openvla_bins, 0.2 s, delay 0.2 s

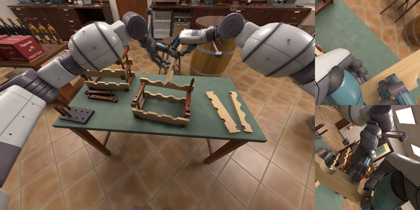R 111 -291 593, -31 12 94, -91 -34 -25, 8, tips 21 43 153, 29 71 155, 5 72 154. L 78 -248 594, 91 33 27, 32 -10 -94, 63, tips 21 -14 153, 30 -97 155, 6 -97 155. Base. Head 5 50. Camera 592, 0 -64 -77

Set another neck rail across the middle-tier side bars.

128 128 128 128 128 128 0 128 128 128 128 128 128 128 128 128 120 125 125 128 128 128 170 128 132 128 128 121 128 128 121 128 128 128 128 128 128
